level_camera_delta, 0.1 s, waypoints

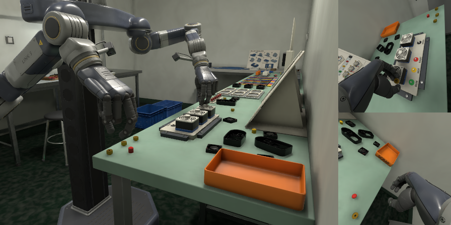R -111 168 484, 0 100 0, 88 0 -47, 23, tips 15 28 124, 24 66 126, 6 66 125, -10 40 66, -22 39 59. L 134 198 922, 0 100 1, -27 -1 96, 16, tips 15 -31 124, 24 -63 125, 6 -62 125, -10 -40 66, -21 -39 59. Base. Camera 267, 0 26 97, 100 0 0

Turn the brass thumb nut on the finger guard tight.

R500500500500500500501t500500500i500500500m500500500r500500500l500500501 L500499499499451500501t500500500i500501500m499500500r500499499l500500500 B500500500
